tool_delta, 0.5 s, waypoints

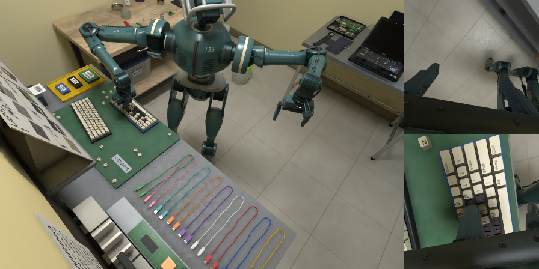R -342 971 900, -14 98 12, 68 0 73, 0. L 433 757 669, 0 100 0, -97 0 24, 110. Base. Camera 1825, 6 80 60, 100 -8 0

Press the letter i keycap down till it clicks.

R526498494498500508526 L501501500500500500500 B500500500
